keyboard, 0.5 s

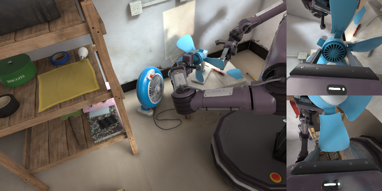R 374 749 935, -53 34 -78, 22 94 26, 98. L 225 746 998, 58 27 77, -5 95 -29, 85. Base. Camera 1285, -9 71 69, 99 13 0

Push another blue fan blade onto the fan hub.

R> a10 w11 x9 L> d9 s4 x10
